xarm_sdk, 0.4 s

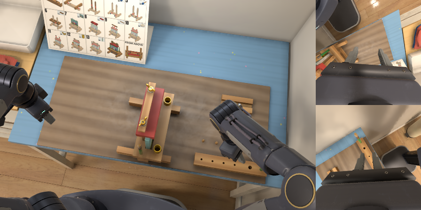R 346 -313 190, -22 -44 -87, -90 44 1, 22. L 342 300 309, -1 0 -100, 50 87 0, 60. Base. Camera 110 -91 1166, 34 7 -94, 18 -98 -1
right.set_servo_cartesian([345.6, -312.8, 190.0, 179.6, -29.8, -116.1])
right.set_gripper_position(169)
left.set_servo_cartesian([341.5, 300.4, 309.3, -179.7, -0.3, 150.3])
left.set_gripper_position(461)
base.move(0.0, 0.0, 0.0)

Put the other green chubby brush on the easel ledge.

right.set_servo_cartesian([350.7, -399.3, 171.4, 179.9, -29.8, -119.5])
left.set_servo_cartesian([341.5, 300.2, 309.3, -179.8, -0.4, 150.2])
